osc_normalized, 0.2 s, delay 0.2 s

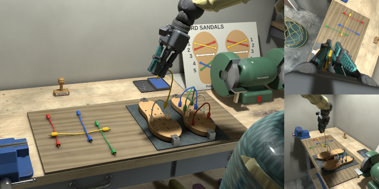R 715 -217 1117, 8 43 -90, 98 -18 1, 13. Camera -191 627 1652, 67 -58 -46, -62 -78 8

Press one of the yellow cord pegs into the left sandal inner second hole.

[-0.063, -0.309, 0.001, -0.135, 0.032, 0.007, 1.00]
